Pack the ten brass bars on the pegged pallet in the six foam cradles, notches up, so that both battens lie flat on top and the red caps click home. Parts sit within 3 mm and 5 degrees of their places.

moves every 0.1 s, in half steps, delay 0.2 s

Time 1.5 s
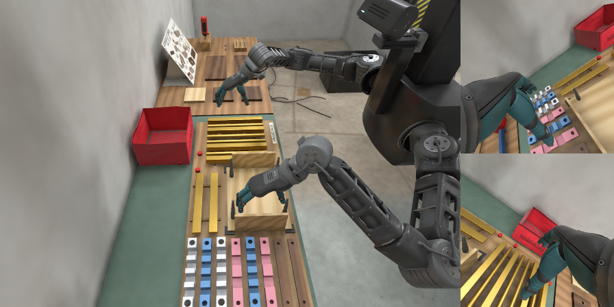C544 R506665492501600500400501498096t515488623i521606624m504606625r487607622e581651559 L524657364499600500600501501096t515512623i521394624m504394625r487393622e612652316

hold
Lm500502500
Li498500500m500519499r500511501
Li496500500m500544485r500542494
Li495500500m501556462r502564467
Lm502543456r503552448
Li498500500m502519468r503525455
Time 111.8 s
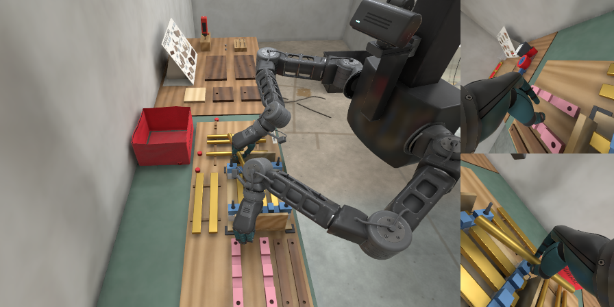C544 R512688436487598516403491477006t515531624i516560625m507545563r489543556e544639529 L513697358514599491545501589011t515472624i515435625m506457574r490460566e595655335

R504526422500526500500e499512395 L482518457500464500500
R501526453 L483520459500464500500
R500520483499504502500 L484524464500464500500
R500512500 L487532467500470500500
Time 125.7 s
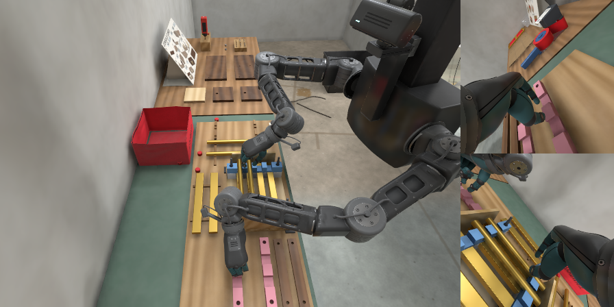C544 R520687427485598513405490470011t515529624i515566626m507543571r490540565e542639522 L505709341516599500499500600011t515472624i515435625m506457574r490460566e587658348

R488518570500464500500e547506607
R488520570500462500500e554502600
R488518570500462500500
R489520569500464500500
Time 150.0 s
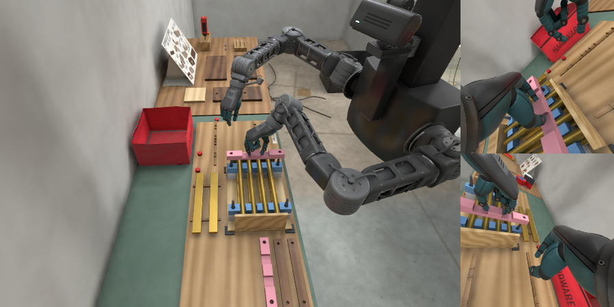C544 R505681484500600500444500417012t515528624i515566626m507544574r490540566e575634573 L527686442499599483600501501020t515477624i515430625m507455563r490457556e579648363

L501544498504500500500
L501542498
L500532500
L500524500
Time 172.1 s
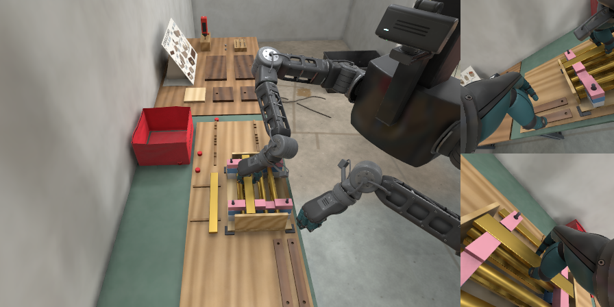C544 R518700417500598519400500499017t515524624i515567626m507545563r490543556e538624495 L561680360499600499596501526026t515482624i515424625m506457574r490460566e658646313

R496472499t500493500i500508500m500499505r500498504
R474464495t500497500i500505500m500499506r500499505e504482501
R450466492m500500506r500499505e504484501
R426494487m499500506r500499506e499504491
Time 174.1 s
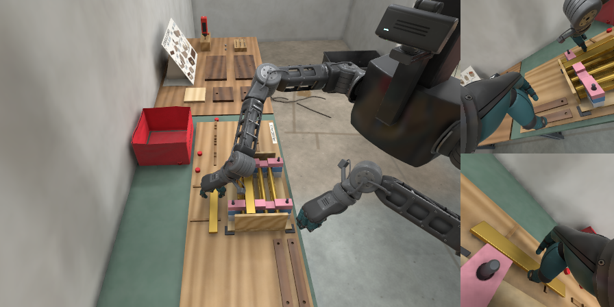C544 R485715412500598519400501499025t515519624i515575626m506543574r490540566e537635485 L561680360499600499596501526026t515482624i515424625m506457574r490460566e658646313

R500520500
R500512500
R500504500
hold
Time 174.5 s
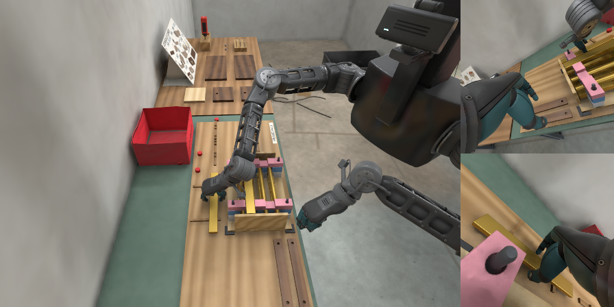C544 R485721412501598519400501499025t515519624i515575626m506543574r490540566e537638484 L561680360499600499596501526026t515482624i515424625m506457574r490460566e658646313

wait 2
Rt500505500i500493500
hold
Rt500505500i500493499
Rt500504500i500493499
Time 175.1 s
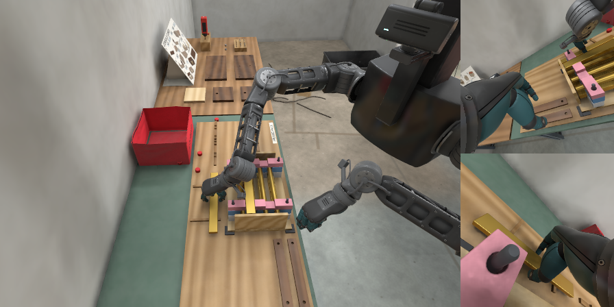C544 R485721412500598519400501499022t515521624i515572626m506543574r490540566e537638484 L561680360499600499596501526026t515482624i515424625m506457574r490460566e658646313

Rt500504500i500496500
Rt500502499i500496499
Rt500507498i501492498m500500498r500500498
Rt501511497i502488496m500500497r500500497
Rm500500497
Rt501511498m500500497r500500497
Ri501489498m500500497r500500497
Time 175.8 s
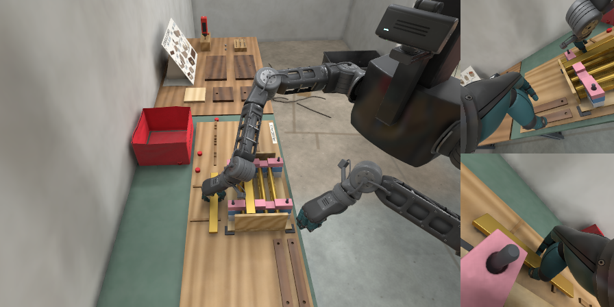C544 R485721412500598519400501499016t515524624i515567625m506544573r490540565e537638484 L561680360499600499596501526026t515482624i515424625m506457574r490460566e658646313

Rm500500497
Rm500500497r500500497
R500498500
R500488500m500500497r500501497
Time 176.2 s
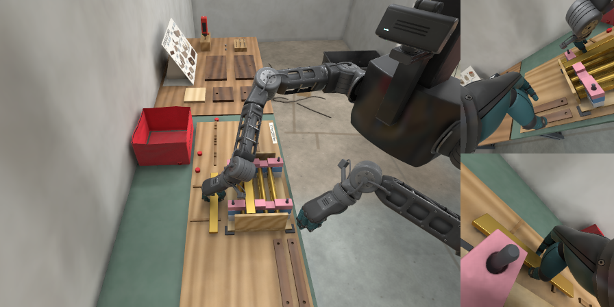C544 R485721412500598519400501499016t515524624i515567626m506544568r490540561e537638484 L561680360499600499596501526026t515482624i515424625m506457574r490460566e658646313

R500472500
R498444499m500500497r500501498e501466509
R500420500
R502404501m500501498r500501498
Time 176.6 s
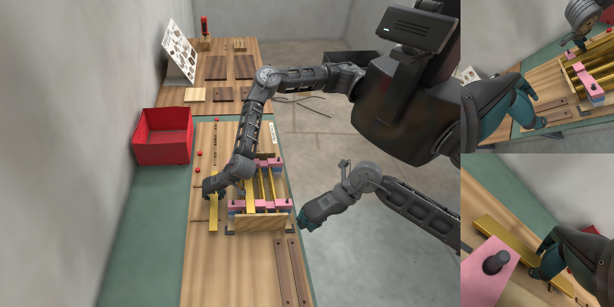C544 R485717412501598519400501499016t515524624i515567626m506544565r490541558e537637485 L561680360499600499596501526026t515482624i515424625m506457574r490460566e658646313

R510402502
R529406502e506452519
R550420504e508452524
R572446508e506462524
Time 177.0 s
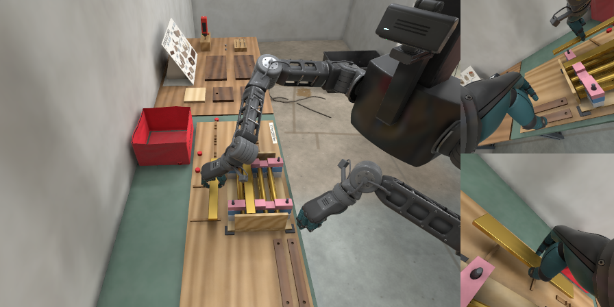C544 R487697412500598518400501499016t515524624i515567626m506545563r490542556e538628488 L561680360499600499596501526026t515482624i515424625m506457574r490460566e658646313

R590472510e504474523
R598494511e504484518
R598508511e502492511
R598518513e501496503
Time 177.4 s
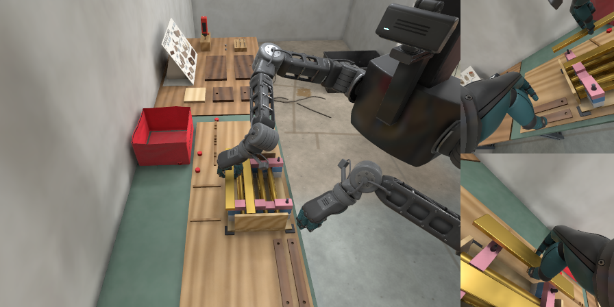C544 R504687414500598518400500499016t515524624i515567626m506545563r490542556e539620494 L561680360499600499596501526026t515482624i515424625m506457574r490460566e658646313

R598520511e501496498
R595522510e501500492
R584524508e500502487
R557522507e500502489
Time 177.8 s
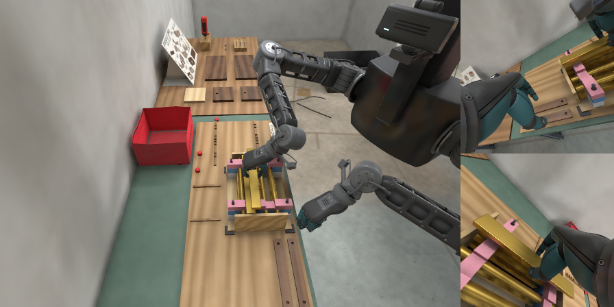C544 R525690416500598518400500499016t515524624i515567626m506545563r490542556e539618495 L561680360499600499596501526026t515482624i515424625m506457574r490460566e658646313

R528516504
R510510502
hold
hold
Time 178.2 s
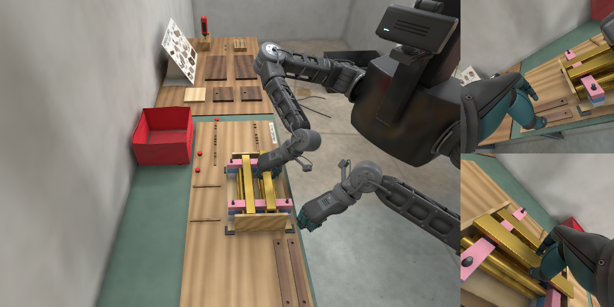C544 R535694417500598518400500499016t515524624i515567626m506545563r490542556e539619493 L561680360499600499596501526026t515482624i515424625m506457574r490460566e658646313

hold
R498502499498500499500
R496504499
hold
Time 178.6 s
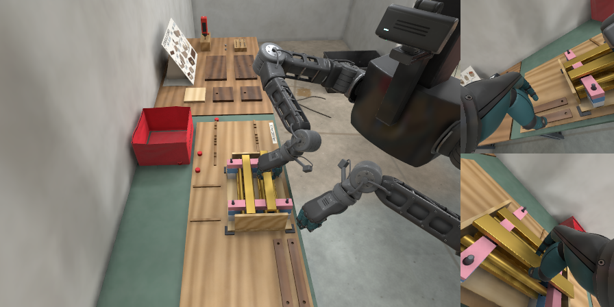C544 R536695417500598519400501499016t515524624i515567626m506545563r490542556e539619493 L561680360499600499596501526026t515482624i515424625m506457574r490460566e658646313

R500500500500498500500
R500500500
hold
hold
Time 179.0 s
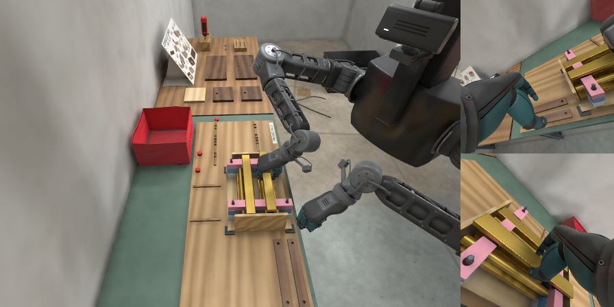C544 R535696417501598518400501498016t515524624i515567626m506545563r490542556e539620493 L561680360499600499596501526026t515482624i515424625m506457574r490460566e658646313

hold
R499508502
R499516502
R499520502
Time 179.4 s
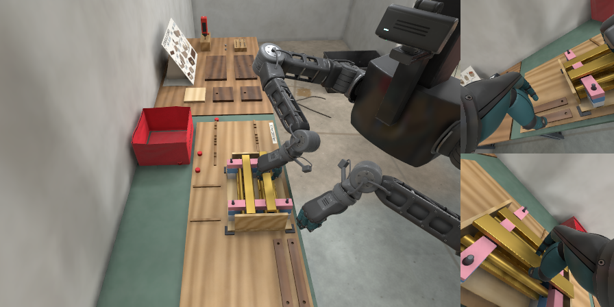C544 R535696417500598518400501498016t515524624i515567626m506545563r490542556e539620493 L561680360499600499596501526026t515482624i515424625m506457574r490460566e658646313

R500518500498500499500
hold
R500502500
hold
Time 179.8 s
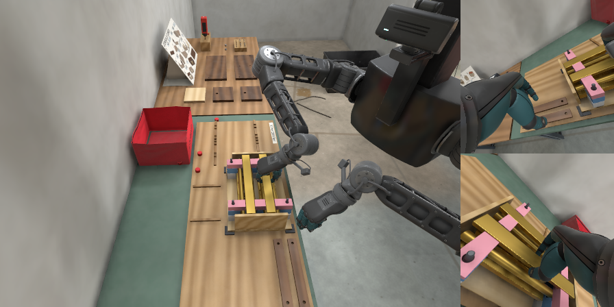C544 R535700418501598517400501498016t515524624i515567626m506545563r490542556e538622493 L561680360499600499596501526026t515482624i515424625m506457574r490460566e658646313

hold
Lt500501500i501499500m500500501
Lt500507501i501492501m500499509
Lt500518501i501481501m499487534
Lt501523500i507474499m499456548
Lt500524498i506480498m499442540
Lm501449518
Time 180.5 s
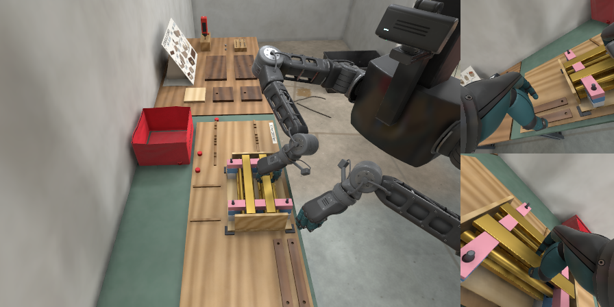C544 R535700418501599517400501498016t515524624i515567626m506545563r490542556e538622493 L561680360499600499596501526038t515489625i516416627m506456586r490460566e658646313

Li503495499m501476502
Rt500511498i502489497r499501500 Lm501490499
hold
hold
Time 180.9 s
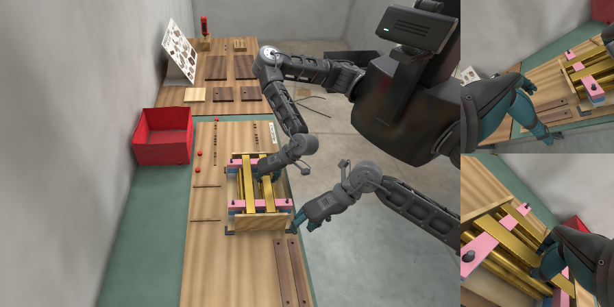C544 R535700418501599517400501498016t515524624i515567626m506545563r490542556e538622493 L561680360499600499596501526096t515512623i522395625m505397626r490460566e658646313

Rt500510498i501491498 Lt500494501i501504501m500504500
Rt500504499i500496499 Lt500484502i500513501m500512500
R500498500t500499500i500501500 Lt500484501
R500494500t500497500i500503500 Lt500487500i500507499m501512500
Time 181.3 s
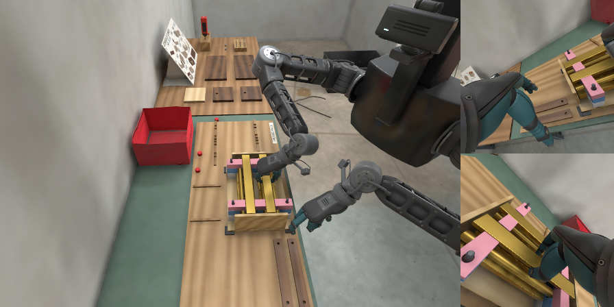C544 R535700418501599517400501498016t515524624i516566626m506545563r489543556e538622493 L561680360499600499596501526096t515511623i523396625m506394625r490460566e658646313

R500484500t500495500i500504500 Lt500490500i500507499m501512500
R496472500500498500500t500494500i500507500m500499504r501498504 Lt500486500i500510500m500512500
R474454507498490499500t500497500m500498507r501499505 Lt500486500i500511500m500512500
R449440515494482498500i500503500m500498508r500499505e506476564 Lt500489500i500511500m500512500
